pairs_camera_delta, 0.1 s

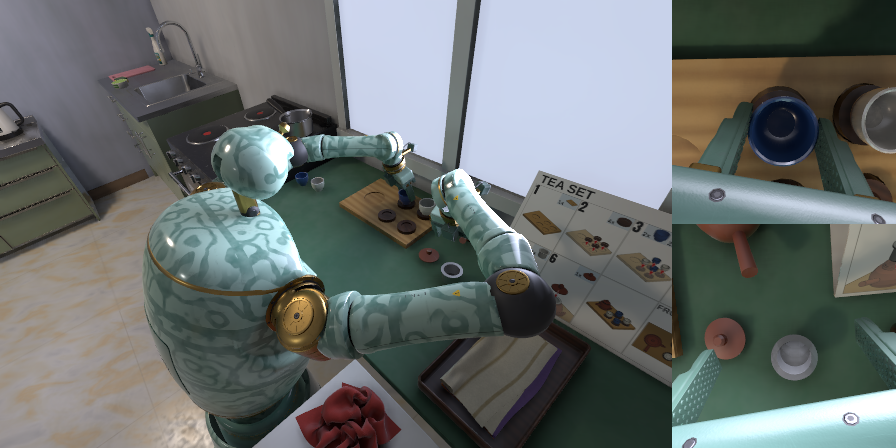R 313 43 854, 35 53 77, 72 38 -58, 110. L 238 -103 1141, 42 61 67, 41 53 -74, 50. Base. Camera 1519, -12 -76 -64

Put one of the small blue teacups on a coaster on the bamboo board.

R: rotation rx=-0.1 ry=+0.1 rz=+0.0 | L: position x=+0 y=+2 z=+1 grip=-7 | base forward=+0 left=+0 turn_left=+0.0
